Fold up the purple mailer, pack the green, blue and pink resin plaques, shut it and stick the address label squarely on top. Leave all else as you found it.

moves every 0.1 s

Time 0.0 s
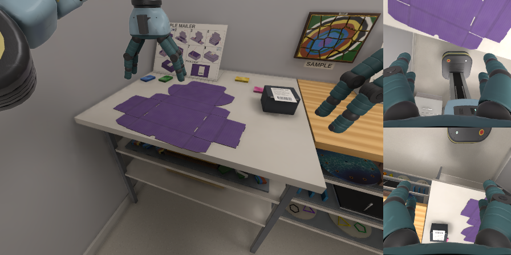C537 R558533294500600500401500511112t519434631i519566631m481566631r481434631e597506234 L472539353500600500599500489112t519566631i519434631m481434631r481566631e442513289 E506537

R499500499t500501500i500499500m500499500r500501500 L499500499
R497502501t500512500i500488500m500488500r500512500
R494505504
R493505505t500511500i500489500m500489500r500511500
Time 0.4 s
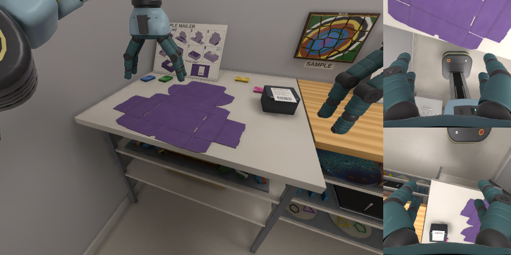C537 R557534295500600500401500511094t519445631i519556632m481556632r481444632e597506235 L472539353500600500599500489112t519566631i519434631m481434631r481566631e442514289 E506537

R495504504t500511499i500490499m500490499r500510499
Rt500511500i500490500m500490500r500511500
Rt500511500i500489500m500489500r500511500
Rt500512500i500489500m500489500r500511500
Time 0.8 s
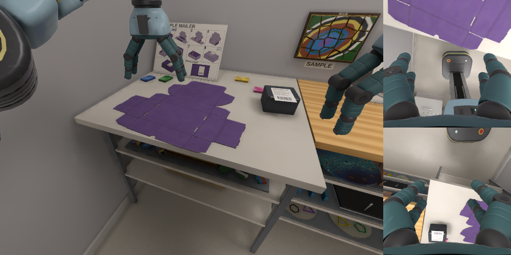C537 R557535296500600500401500511070t519458631i519544631m481544631r481456631e596506236 L472539353500600500599500489112t519566631i519434631m481434631r481566631e442514289 E506537

Rt500512500i500489500m500489500r500511500
R499499499t500512500i500489500m500489500r500511500
Rt500512500i500489500m500489500r500512500
R499498498t500512500i500488500m500488500r500512500
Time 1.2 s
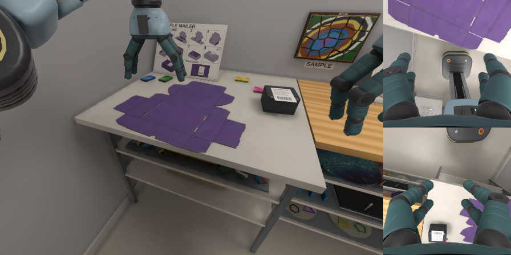C537 R557535296500600500401500511043t519473631i519532632m481532632r481469632e596506236 L472539353500600500599500489112t519566631i519434631m481434631r481566631e442514289 E506537

R498498498t500512500i500488500m500488500r500512500
Rt500511500i500487500m500487500r500513500
Rt500506500i500487500m500487500r500512500
Rt500504500i500494500m500494500r500506500
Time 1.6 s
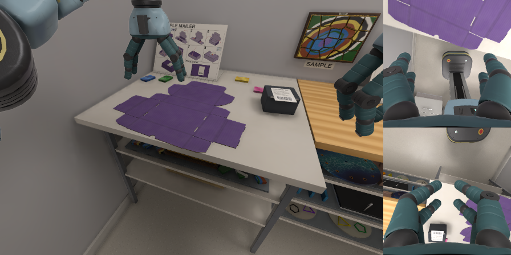C537 R556535296500600500401500511017t519484631i519518632m481518632r481483632e596506236 L472539353500600500599500489112t519566631i519434631m481434631r481566631e442514289 E506537

Ri500498499m500498499r500502499
Rt500506498i500493497m500493497r500507497
Rt500501500i500497500m500497500r500502500 L499499498
R500497499 L499497498
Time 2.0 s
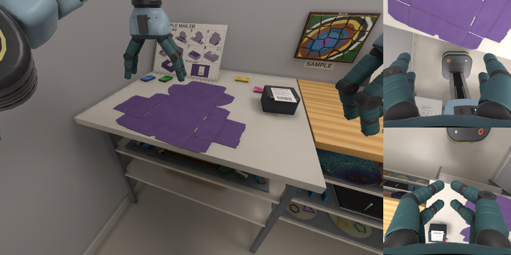C537 R556535296500600500401500511009t519488631i519513630m481513630r481487630e596506236 L472539353500600500599500489112t519566631i519434631m481434631r481566631e442514289 E506537

R500494499r500499501e500494501 L499494498e500495501
R499489499e500489501 L499490499e500490501
R499485499e500484501 L500485499e500484501
R499481499e500480501 L499480499e501481501
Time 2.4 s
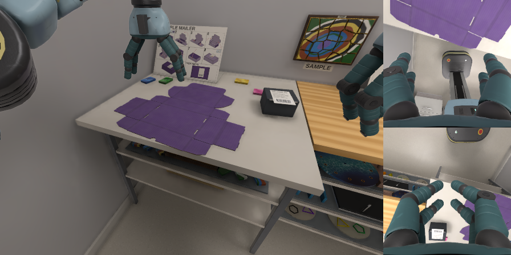C537 R556535296500600500401500511011t519487631i519514631m481514631r481486631e596506236 L472539353500600500599500489112t519566631i519434631m481434631r481566631e442514289 E506537

R499476499e500476501 L499476498e501477501
R499472499e499473501 L499472498e502476501
R499467499e498472501 L499468498e506476502
R499467499e497472501 L499467499e508478503
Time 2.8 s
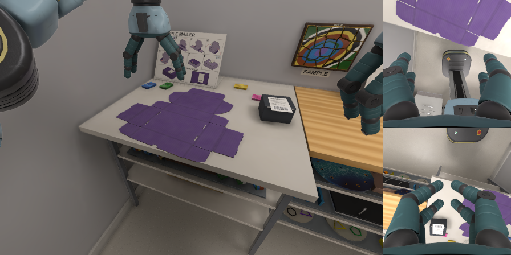C537 R556534296500600500401500511011t519487631i519514631m481514631r481486631e596507236 L472538353500600500599500489112t519566631i519434631m481434631r481566631e443515289 E506537

R500469499e498472501 L500470499e506477502
R500472499e500473501 L500473499e502475502
R499472499e500473501 L499472499e501474501
R499472499e500472501 L499471498e501474501
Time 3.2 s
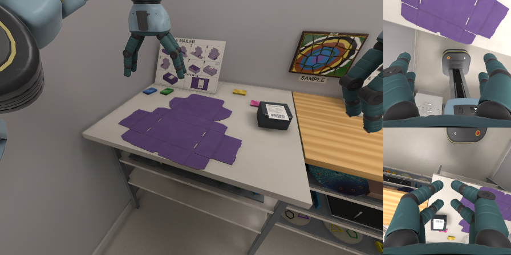C537 R556533296500600500401500511011t519487631i519514631m481514631r481486631e596506236 L472537353500600500599500489112t519566631i519434631m481434631r481566631e444515289 E506537

R499471499e499472501 L499471498e502474501
R499473499e500473501 L499473498e501474501
R499474498e500474501 L499474499e500474500
R499473498e500473501 L499473499e501474501
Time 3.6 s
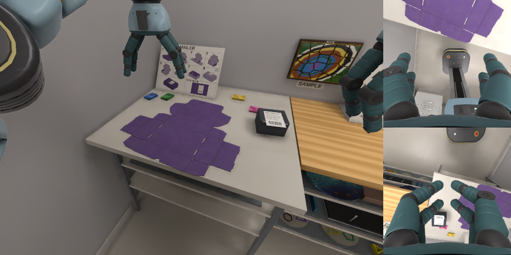C537 R556533296500600500401500511011t519487631i519514631m481514631r481486631e596506236 L472537353500600500599500489112t519566631i519434631m481434631r481566631e444515289 E506537

R499471499e499472501 L499472499e502474501
R499471499e499472501 L499472498e501474501
R499473499e500473501 L499473498e500474501
R499472499e500473501 L499472498e501474501
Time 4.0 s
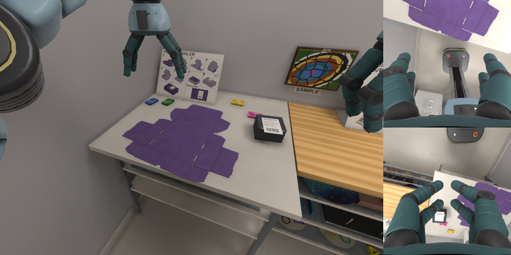C537 R556533296500600500401500511011t519487631i519514631m481514631r481486631e596506236 L472537353500600500599500489112t519566631i519434631m481434631r481566631e444515289 E506537

R499472499e500473501 L499473499e501474501
R499471499e499472501 L499472498e502474501
R499473499e500473501 L499473498e501474501
R499473499e500473501 L499473498e501474501
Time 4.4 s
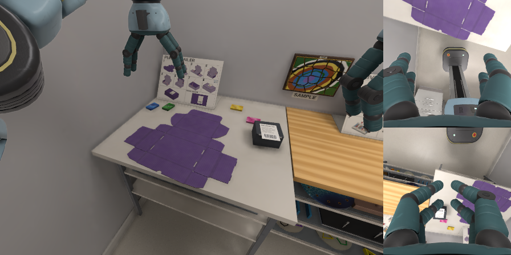C537 R556533296500600500401500511011t519487631i519514631m481514631r481486631e595506236 L472537353500600500599500489112t519566631i519434631m481434631r481566631e444515289 E506537

R499473498e500473501 L499472498e502474501
R500473498e500473501 L499473499e501474501
R500472498e500472501 L499473499e501474501
R500472499e500472501 L499473499e500474501
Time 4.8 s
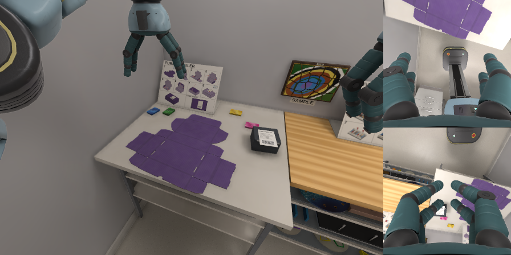C537 R556533296500600500401500511011t519487631i519514631m481514631r481486631e596506236 L472537353500600500599500489112t519566631i519434631m481434631r481566631e444515289 E506537

R499470499e499471502 L499471498e502474501
R499471499e499472502 L499471498e501474501
R499471499e499472501 L499471498e502474501
R499473499e500472501 L499473498e500473501
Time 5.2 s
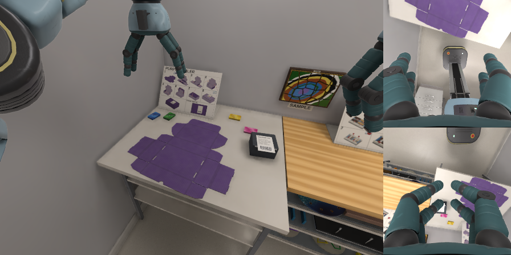C537 R556533296500600500401500511011t519487631i519514631m481514631r481486631e596506236 L472537353500600500599500489112t519566631i519434631m481434631r481566631e444515289 E506537

R499472499e499472501 L499473498e501473501
R499472499e499472501 L499472498e501474501
R499472498e499472501 L499472498e502474501
R499473498e500473501 L499473498e501474501
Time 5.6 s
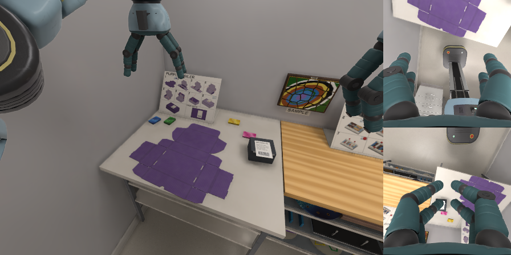C537 R556533296500600500401500511011t519487631i519514631m481514631r481486631e596506236 L472537353500600500599500489112t519566631i519434631m481434631r481566631e444515289 E506537

R499474498e500474501 L499474498e499473501
R499477499e501474502 L499477498e496472500
R499480499e502476501 L499481498e495474500
R499485499e501482501 L499486498e497481500
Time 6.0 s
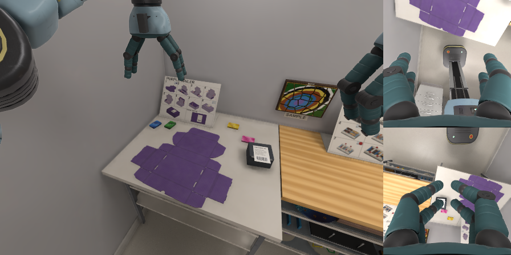C537 R556535296500600500401500511011t519487631i519514631m481514631r481486631e596507235 L472539353500600500599500489112t519566631i519434631m481434631r481566631e443515289 E506537

R499490499e500489501 L498490498e499489501
hold
R499497499
hold
hold
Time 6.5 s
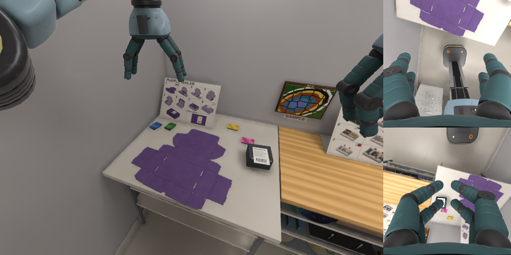C537 R556535296500600500401500511011t519487631i519514631m481514631r481486631e596506235 L472539353500600500599500489112t519566631i519434631m481434631r481566631e442513289 E506537

hold
hold
B505501499
B514503498
B524506497
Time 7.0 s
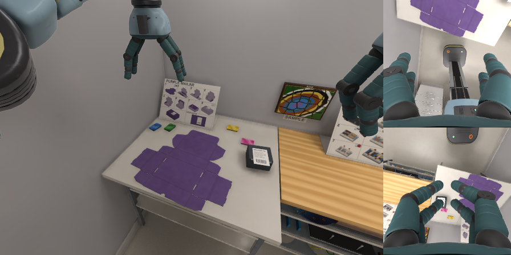C537 R556535296500600501401500511011t519487631i519514631m481514631r481486631e596506237 L472538353500600501599500489112t519566631i519434631m481434631r481566631e442514290 E506537

B532508497
L498502506 B539510496
B545511495
B550512494
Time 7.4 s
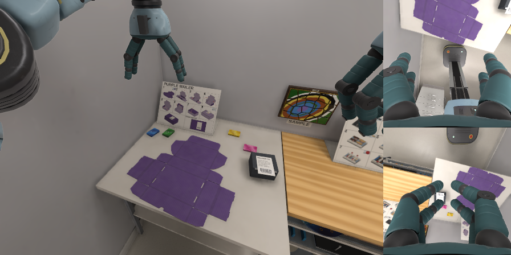C537 R556535296500600500401500511011t519487631i519514631m481514631r481486631e596506234 L472539353500600500599500489112t519566631i519434631m481434631r481566631e443514286 E506537

B553512493
B555513493
B554513493
B552513494
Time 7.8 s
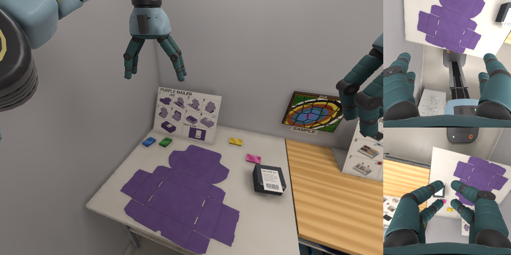C537 R556535296500600500401500511011t519487631i519514631m481514631r481486631e596506233 L472539353500600500599500489112t519566631i519434631m481434631r481566631e442514286 E506537

B548511494
B544510495
B537509496
B529507497
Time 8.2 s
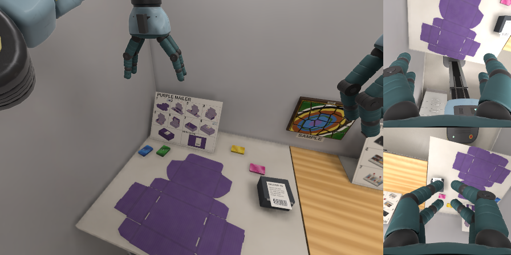C538 R556535295500600500401500511011t519487631i519514631m481514631r481486631e597506232 L472539352500600500599500489112t519566631i519434631m481434631r481566631e442513286 E506537

B519505498
B510502499
hold
hold
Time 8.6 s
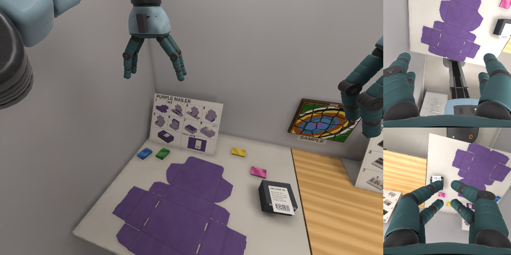C538 R556535295500600500401500511011t519487631i519514631m481514631r481486631e597506234 L472538352500600500599500489112t519566631i519434631m481434631r481566631e442513288 E506537

L500500496
hold
hold
hold
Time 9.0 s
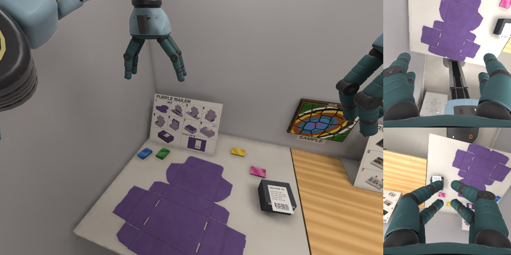C537 R556535296500600500401500511011t519487631i519514631m481514631r481486631e596506236 L472539353500600500599500489112t519566631i519434631m481434631r481566631e442514289 E506537

hold
hold
hold
hold
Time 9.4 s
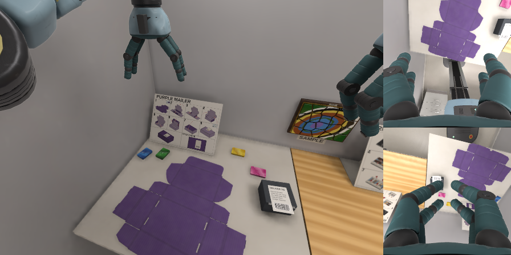C537 R556535296500600500401500511011t519487631i519514631m481514631r481486631e596506236 L472539353500600500599500489112t519566631i519434631m481434631r481566631e442513289 E506537

hold
hold
hold
R498500499
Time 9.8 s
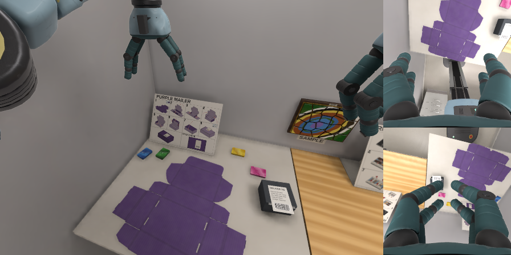C537 R556535296500600500401500511011t519487631i519514631m481514631r481486631e596506235 L472539353500600500599500489112t519566631i519434631m481434631r481566631e442514289 E506537

R497502500501499501500
R496505503503498502500e500500499
R495509507505496502500e500499498
R493512511506495503500e499499497
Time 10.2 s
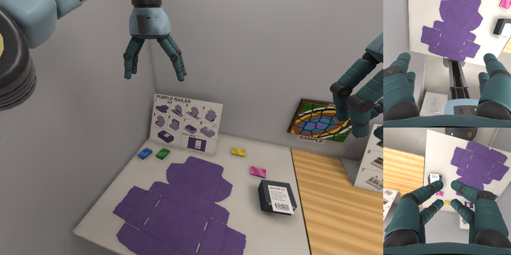C537 R555537298498600503400498508011t519487631i519514631m481514631r481486631e596506235 L472539353500600500599500489112t519566631i519434631m481434631r481566631e442514289 E506537

R491516514508494504500e499499497
R489519517510492505500e500499495
R488521519512491506500e500499494
R488523521514490506500e501499493
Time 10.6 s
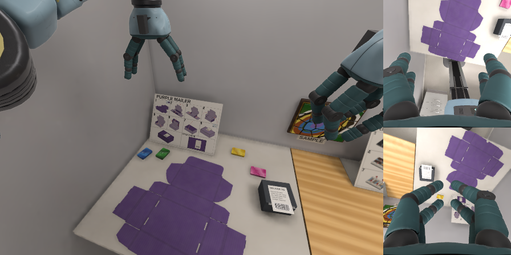C537 R552543304492599513400492498011t519487631i519514631m481514631r481486631e596505233 L472539353500600500599500489112t519566631i519434631m481434631r481566631e442513289 E506537

R488525523516489507500e501500492
R489527525518488507500e502500490
R491527526521488507500e503502488
R496526527524489507500e507504486
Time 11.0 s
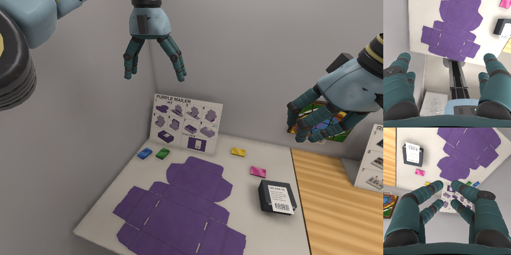C537 R548552313481593531402486483011t519487631i519514631m481514631r481486631e597505230 L472539353500600500599500489112t519566631i519434631m481434631r481566631e442513289 E506537

R501524528528492507500e512510484
R508521527532495508500
R512514524534499510500e530530480
R511505518533502513500e537540482
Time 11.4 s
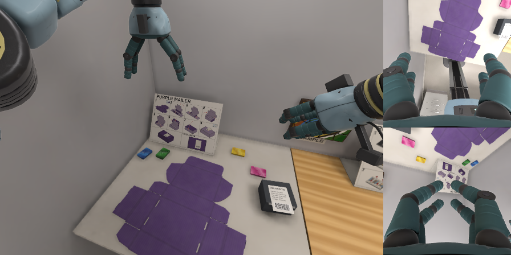C537 R551559323471575560405485473011t519487631i519514631m481514631r481486631e603510224 L472539353500600500599500489112t519566631i519434631m481434631r481566631e442514289 E506537

R507497513530503515500e538547486
R502494510528501516500e536552491
R497497508528496514500e531554495
R495509506529489507500e526552497
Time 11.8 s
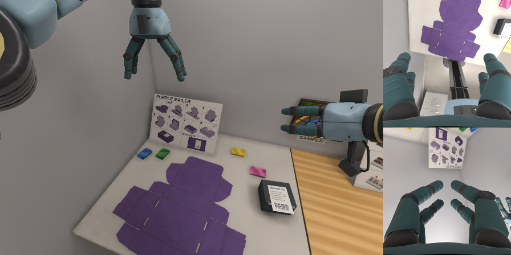C537 R552557328460546580408478466011t519486631i519514631m481514631r481486631e615527220 L472539353500600500599500489112t519566631i519434631m481434631r481566631e442514289 E506537

R495529502528482497500e518544499
R498549496527478486500e512533499
R501564486525476479500
R500572474525474475500e505518496
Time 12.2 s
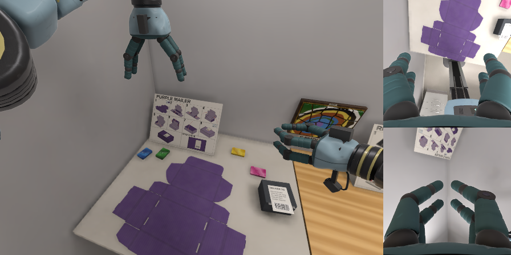C537 R552573327445527579419505442011t519486631i519514631m481514631r481486631e620540219 L472539353500600500599500489112t519566631i519434631m481434631r481566631e442514289 E506537

R496575461525473476500e504516495
R490574447525472478500e502514496
R484570434525471482500e502513494
R478563421526470486500e502513493
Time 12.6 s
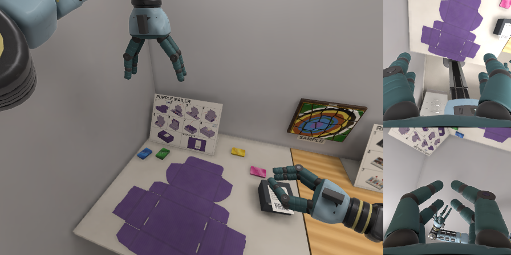C537 R548596310427521566446542427011t519487631i519514631m481514631r481486631e621545217 L472539353500600500599500489112t519566631i519434631m481434631r481566631e442513289 E506537

R473554409526470491500e501514493
R469540401527471498500e501516493
R464518399529476510500e502521496
R462484415529489531500e504538506
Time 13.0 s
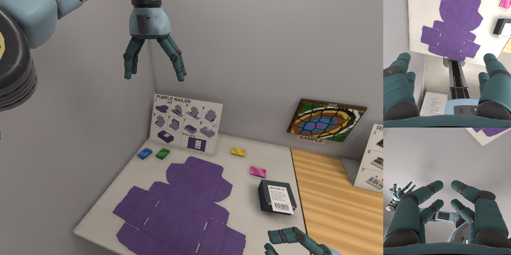C537 R538608278411501545467566433011t519486631i519514631m481514631r481486631e621550215 L472539353500600500599500489112t519566631i519434631m481434631r481566631e442514289 E506537

R469461455518509550500
R473470501491520556500
R463505529459510547500e493578530
R446539530440489531500e488567522
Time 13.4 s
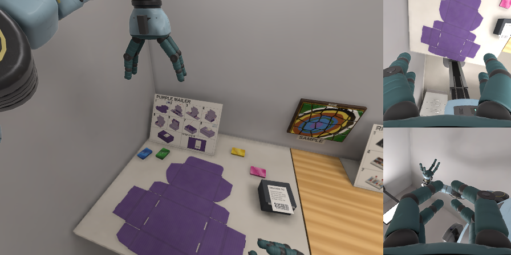C537 R527600277430461560429527435011t519486631i519514631m481514631r481486631e622571222 L472539353500600500599500489112t519566631i519434631m481434631r481566631e442514289 E506537

R439556517435475517500e487549510
R445561504436472507500e489533501
R458562498438476500500e491523497
R471561497440483497500e492519495
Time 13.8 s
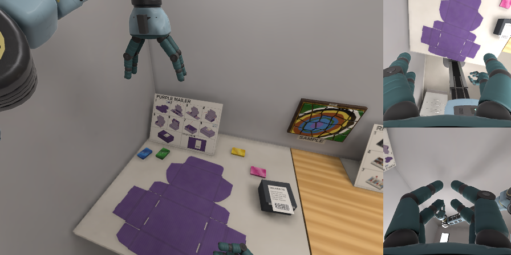C537 R509620279415494553452466419011t519486631i519514631m481514631r481486631e618586224 L472539353500600500599500489112t519566631i519434631m481434631r481566631e442514289 E506537

R483560499443491494500e492517494
R493557500445497492500e492516492
R501554500448503491500
R508549499452508490500
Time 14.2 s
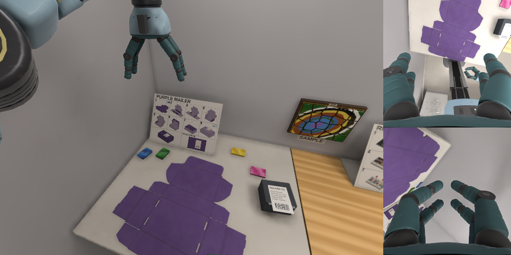C537 R506640278414530542451428452011t519486631i519514631m481514631r481486631e615591222 L472539353500600500599500489112t519566631i519434631m481434631r481566631e442514289 E506537

R513544499457511490500e492512491
R515539498461513490500e492511491
R518534498465514490500
R518530497470515491500
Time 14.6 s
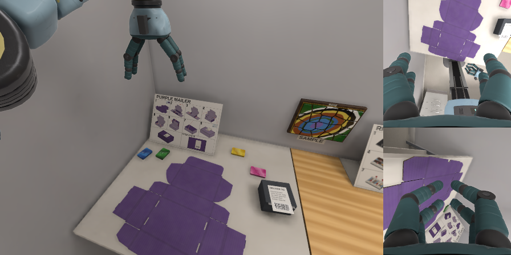C537 R512654278425557534438421494011t519486631i519514631m481514631r481486631e612595219 L472539353500600500599500489112t519566631i519434631m481434631r481566631e442514289 E506537

R518525497474514492500
R516520497479513493500
R514515497483511494500
R511511497487509495500
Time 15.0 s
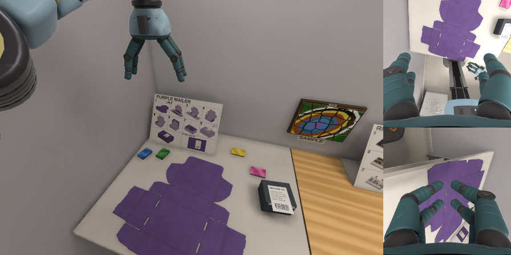C537 R518661277434570529434428522011t519486631i519514631m481514631r481486631e611597217 L472539353500600500599500489112t519566631i519434631m481434631r481566631e442514289 E506537

R507507497491507496500
R504504498
hold
hold
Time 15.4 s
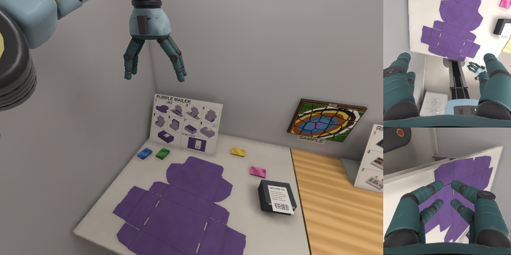C537 R519663277438573528433432530011t519486631i519514631m481514631r481486631e610598216 L472539353500600500599500489112t519566631i519434631m481434631r481566631e442514289 E506537

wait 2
L501503499500499499500
L506512502498498495500
L515527505496495490500
L526543508492491484500
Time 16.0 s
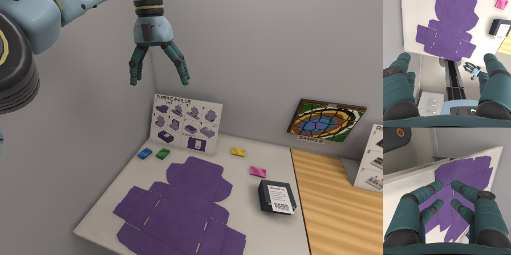C537 R519663277437573528433432530011t519486631i519514631m481514631r481486631e610598217 L476544354506600497600494493112t519566631i519434631m481434631r481566631e441515290 E506537

L538557509488485478500
L549568506482478472500
L558574501475470467500
L565576495465461463500
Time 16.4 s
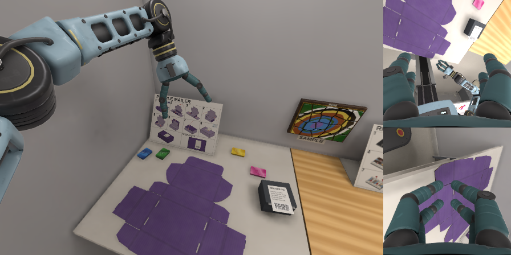C537 R519663276437573528433432530011t519486631i519514631m481514631r481486631e610598216 L493566356539590483591465522112t519566631i519434631m481434631r481566631e437525297 E506537

L568572490454452461500
L565565489441443462500
L557559493427435464500
L542557500412430468500e459577506
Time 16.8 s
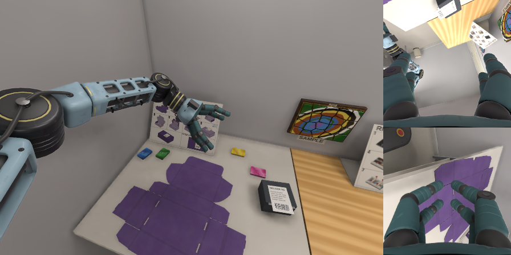C537 R519663276437573528433432530011t519486631i519514631m481514631r481486631e610598216 L516587353585547477537477590112t519566631i519434631m481434631r481566631e427544304 E506537

L522562509399427472500e455582496
L499573518390426475500e457582488
L477590528389426478500e462578479
L457609537397425483500e473572475
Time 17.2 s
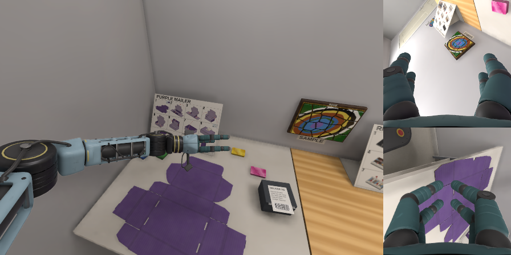C537 R519662276438573528433432530011t519486631i519514631m481514631r481486631e611598216 L517611362596516524473582551112t519566631i519434631m481434631r481566631e413569301 E506537

L443625542410425491500
L436629539426430502500
L441613524440441510500e516558478
L455578507451457514500e520549480
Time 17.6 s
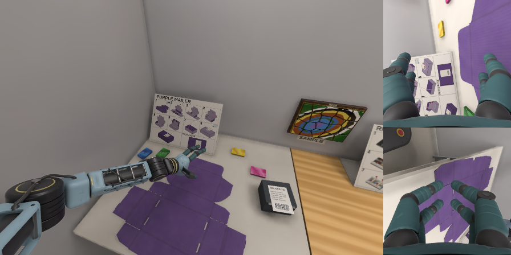C537 R519663276438573528433432530011t519486631i519514631m481514631r481486631e611598216 L497651375560554559472583452112t519566631i519434631m481434631r481566631e412590294 E506537

L469542491459472514500e519541481
L477516478462485511500e518533483
L480504468463493507500e516527484
L480499460464500503500e514524484
